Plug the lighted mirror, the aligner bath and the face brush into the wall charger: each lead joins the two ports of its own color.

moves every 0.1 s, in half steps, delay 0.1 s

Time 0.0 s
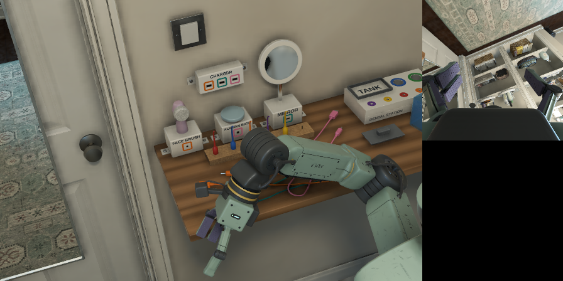C539 R477728435449581471506469405120e573734484

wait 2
R501498493498498501500
R502496486495496503500e506496499
R502494477491492504500e511496499
R503490468485490505500e515496499
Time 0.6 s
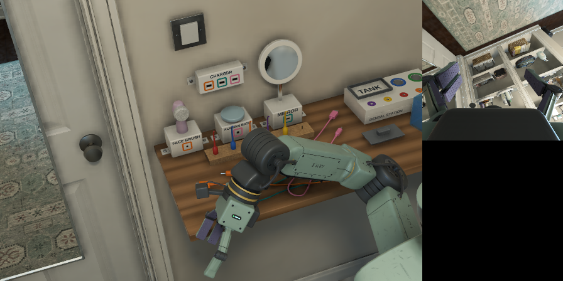C539 R477727432448579466509466406120e574733484

R505486460481486507500e520498500
R508480452477486508500e522496499
R509472445472486511500e525492497
R508464443468486513500e530492497
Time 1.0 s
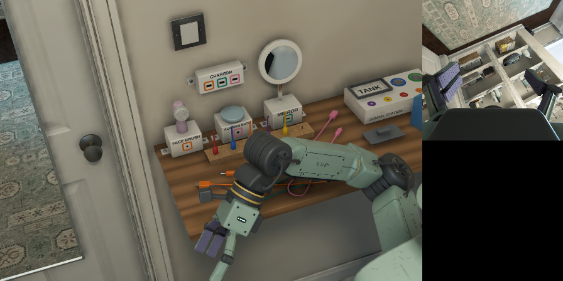C539 R479724423448571452519454413120e577733484

R510456442465486514500e531492496
R509446445458488515500e536496496
R508436452452494516500e539492493
R504426463449498518500e540494492
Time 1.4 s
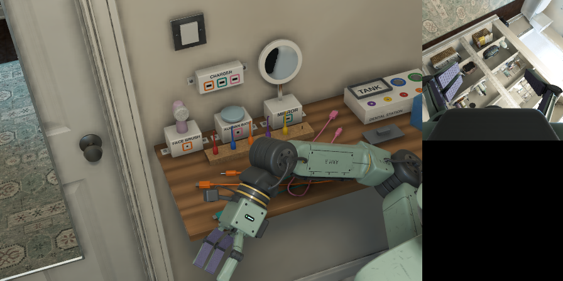C539 R481712410447545428533433434120e586730483

R500416476446504517500e542492491
R492410493441512517500e546494489
R484408517439522516500e550488485
R476414542437530512500e554488483
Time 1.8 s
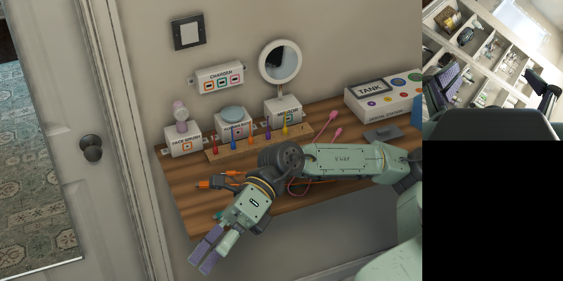C539 R479693408438507422537415462120e596727481

R469424565435536504500e547486482
R464434579430540491500e543486484
R464448579421538478500e534476484
R465460572406534465500
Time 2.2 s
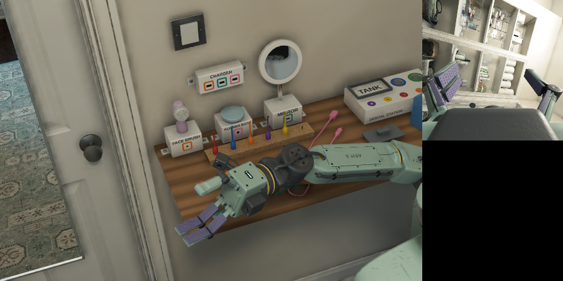C539 R472679423419478446526403500120e605722477

R466480558395530455500
R469504546388526451500
R474528539388526451500
R484554536390530450500e503450483
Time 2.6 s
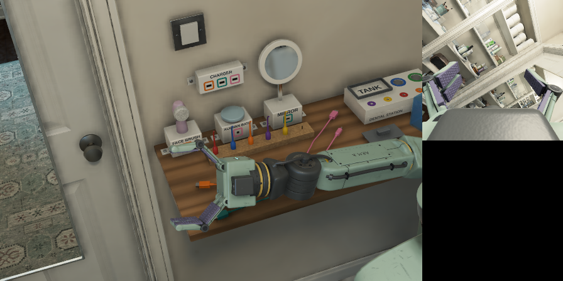C539 R465679434403482483501428570120e607713474

R496578533395536450500e503444479
R511600537397544451500e504444476
R529604548411552456500e507452477
R549596567425560458500e514456473
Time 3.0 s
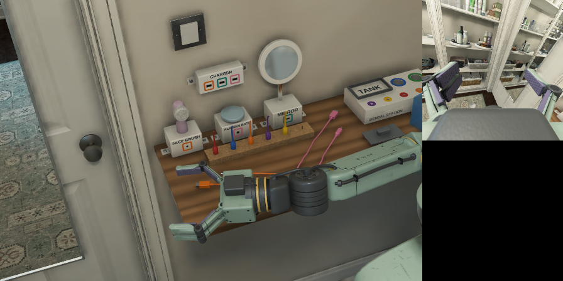C539 R466696440401511511509485598120e608705471

R571582590442566461500e523462469
R591560608457568465500e531470468
R609540614467568467500e537476465
R620526605473564471500e537478461
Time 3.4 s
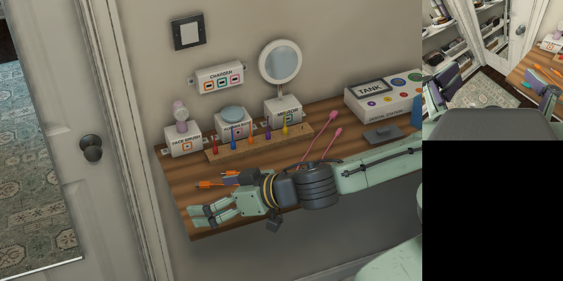C539 R486712463427550546560516578120e615697464

R623516588478560473500e538480462
R624510572480556472500e533478462
R617506551482548475500e528480465
R612504536483544477500e526482466
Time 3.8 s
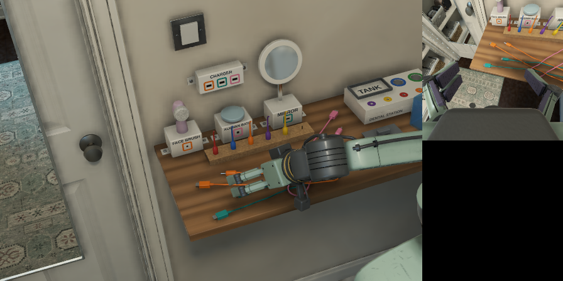C539 R512715478459569559588512546120e623694456

R598502520486536480500e521484470
R583500512487530482500e517486474
R570496507489526485500
R557496504490520489500
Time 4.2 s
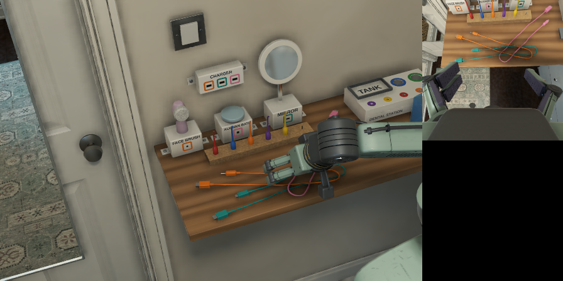C539 R530716481482579558597504524120e628692450

R543496502493514490500
R527498501495508494500
R512498501498504496500
R503500501499502498500
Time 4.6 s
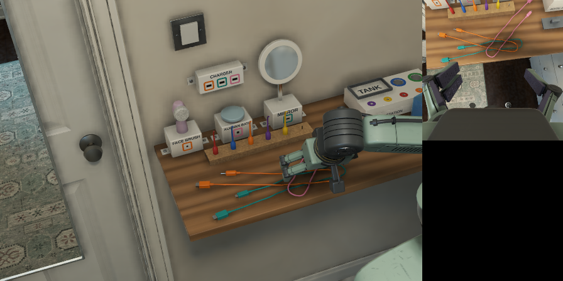C539 R537715481490582556599500517120e629691448

R500500500
hold
hold
Re498508510
Re494522525
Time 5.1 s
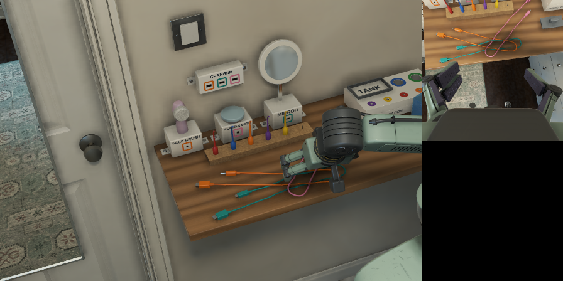C539 R537715481491582556599500516120e629691448

Re492522526
hold
hold
hold
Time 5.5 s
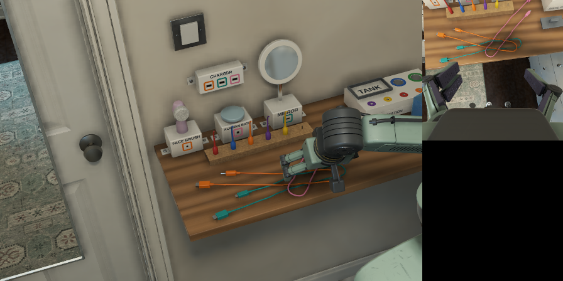C539 R537715481491582556599500517120e628694452

B505500500
B517500500
B532500500
B546500500
B555500500
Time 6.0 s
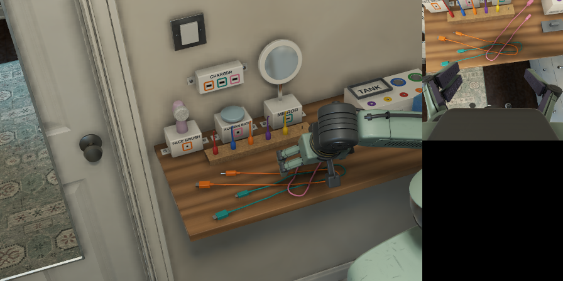C539 R533715489491582556599500517120e623694463

B560500500
B560500500
B554500500
B545500500
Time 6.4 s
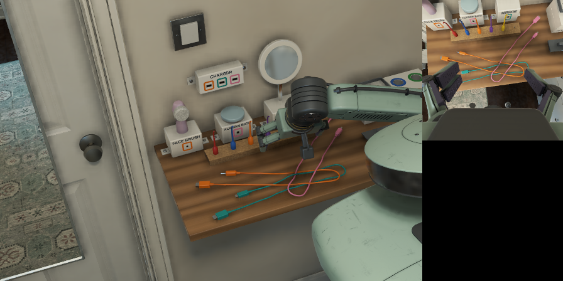C539 R524715509491582556599500517120e616694480

B532500500
B516500500
hold
hold
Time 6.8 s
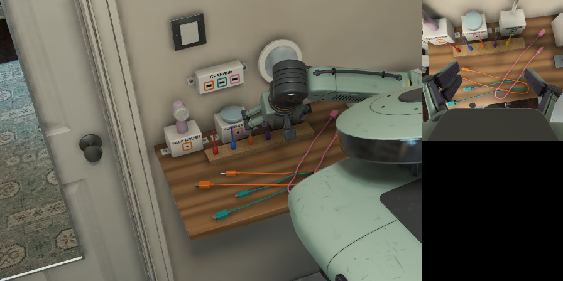C539 R519716523491582556599500517120e610694494

hold
hold
hold
hold
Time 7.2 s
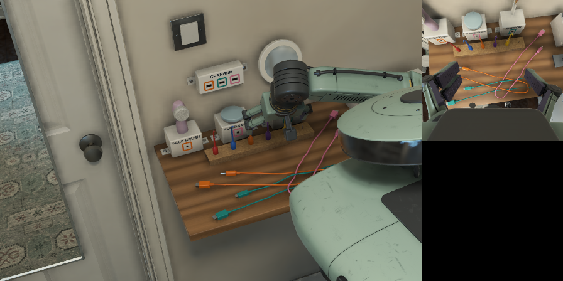C539 R519715522491582556599500517120e610694493

R501502515497504499460
R499504531496512500460
R498506543488528499460
R501504548482544500460
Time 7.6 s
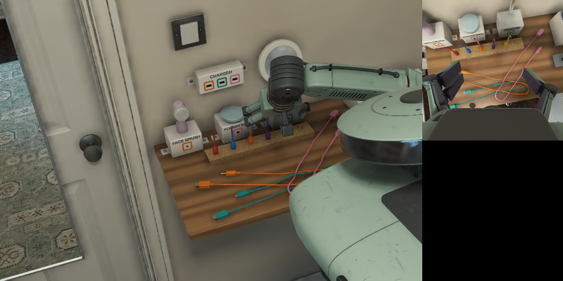C539 R519716527494584554599500510111e609693494

R501504553477558502460
R501502555474564506463
R501502553473568508500e442494536
R502502550475568512500e448510540
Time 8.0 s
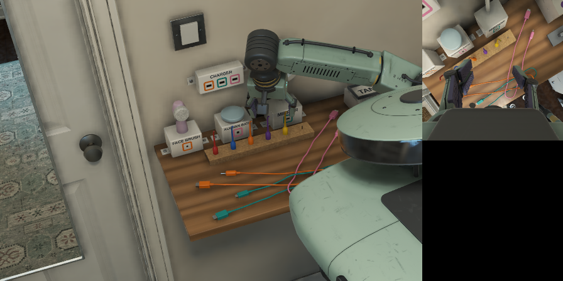C539 R519717538512592536595500468076e598686497

R500508551476568516500e457510531
R501512548478570519500e468508522
R498522543481568520500e483516519
R497536537484566523500e498524519
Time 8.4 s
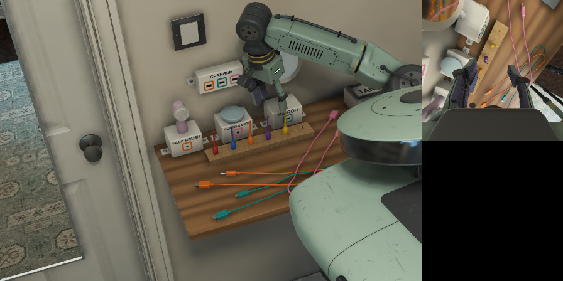C539 R519719549512599509562500422062e587689505

R498548528488560521500e513530514
R499554516493546519500e524532509
R497564508497528512500e527532505
R498570505498512505500
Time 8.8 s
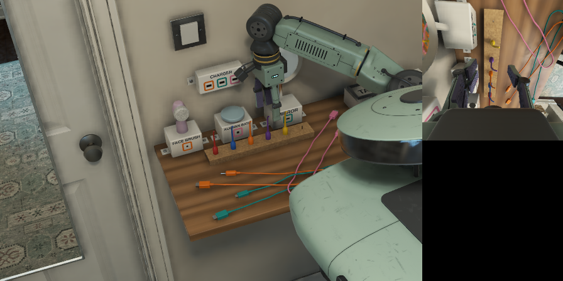C539 R518729553501600500533500405062e590694507

R499570503501504502500
R499564503
R501544502
R500524500
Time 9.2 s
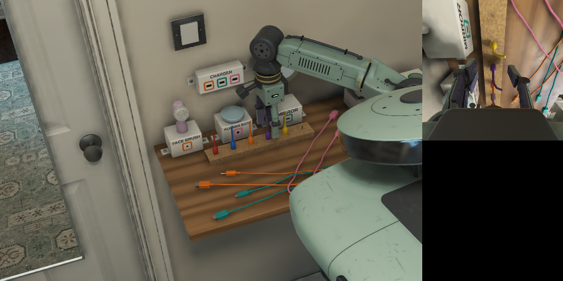C539 R518744554500600500530500404062e594702509

R500512500
R500506500
hold
hold
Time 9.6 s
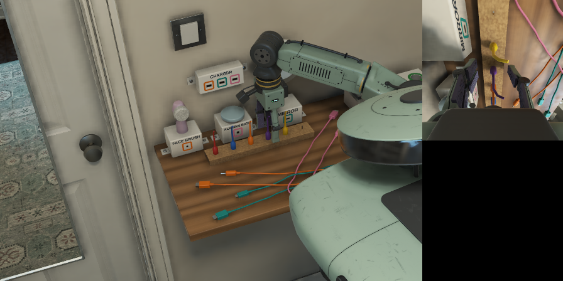C539 R518746554500600500530500404062e594703509

hold
R500504500
R500512500
R501522497e506504499
R501528497e506506499
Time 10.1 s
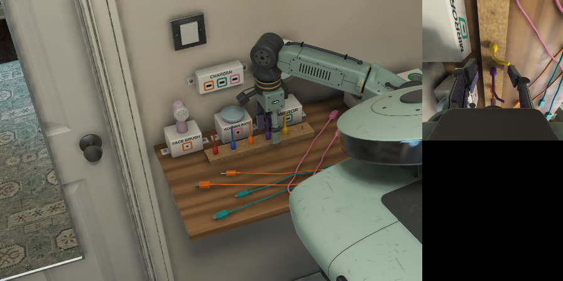C539 R518748554500600500530500404062e595703510

R501522497
R500512500
R500504500
hold
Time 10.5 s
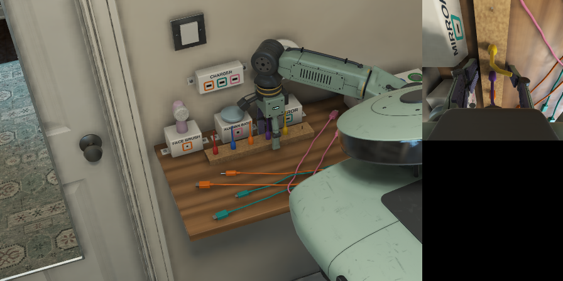C539 R518751554500600500530500404062e596704510

R500500500500500500478
hold
hold
hold
hold
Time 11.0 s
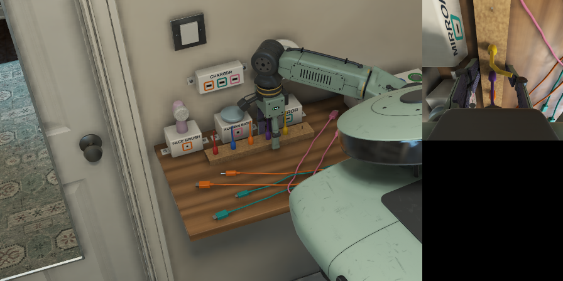C539 R518751554500600500530500404048e596705510

hold
hold
hold
R500500500500500500490
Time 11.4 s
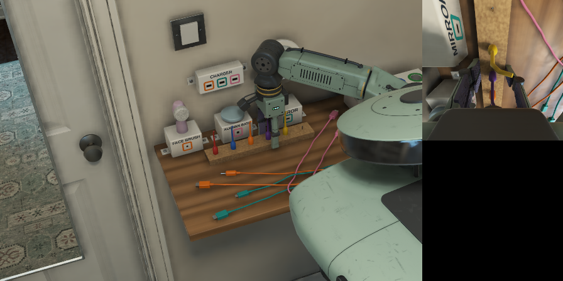C539 R518751554500600500530500404048e596705510

hold
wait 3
R499500498
R502500495
R505500487
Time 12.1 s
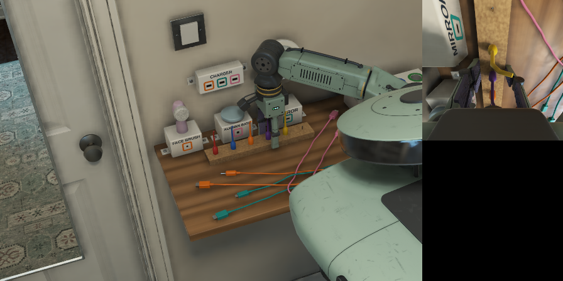C539 R518751554500600500530500404047e596705510

R509500481
R512500474
R512500470
R511500473
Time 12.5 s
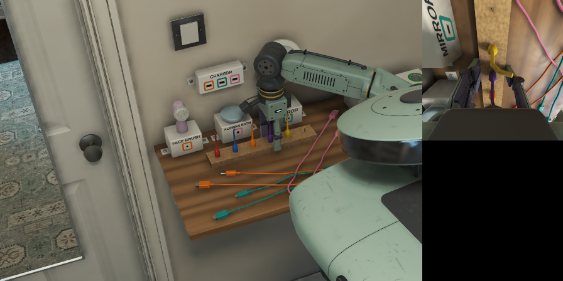C539 R520751550500600500530500404047e599704508

R509500478
R507500486
R504500494500500500512
R501500497
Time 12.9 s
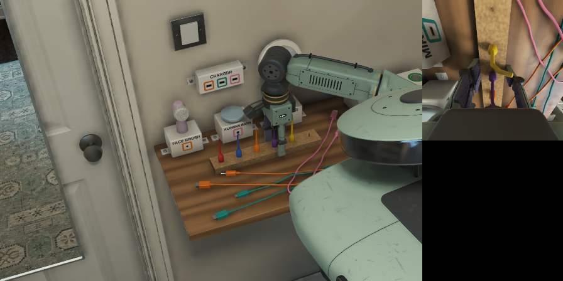C539 R522751545500600500530500404047e602704506

hold
hold
hold
hold
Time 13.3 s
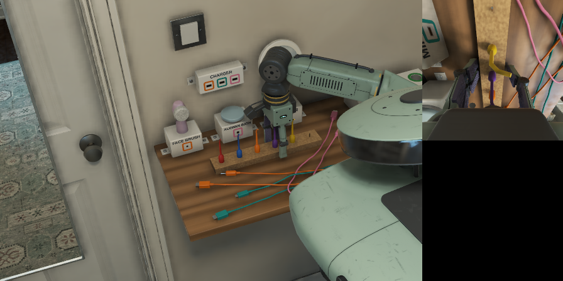C539 R522751545500600500530500404060e602704506

R507486501
R517468503e506484489
R541454512e517480479
R563450517e527484472
R571460520e531492472
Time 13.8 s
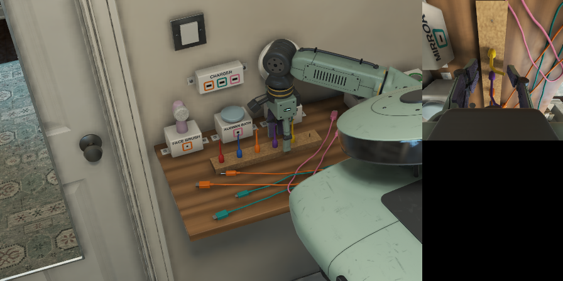C539 R528744546500600500530500404060e606701501

R568474519499496498500e528500476
R563486517500482496500e523504483
R560494516503466492466e520508486
R560498516506450489500e522510485
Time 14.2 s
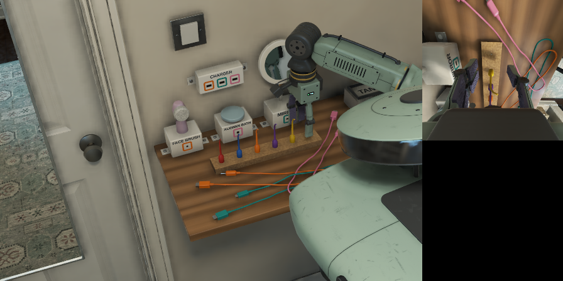C539 R541739550501600500535500406060e610702498

R563502517508440485500e524514484
R563506517511438486500e532520478
R559510517510442489500e533520476
R548512513507456492500
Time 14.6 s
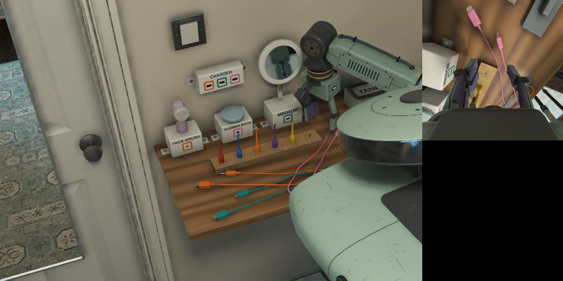C539 R555740554508599510573500431057e618706493

R539514508506470495500
R527512505504486498500e517504481
R517510503e509490482
R507508501e501482488
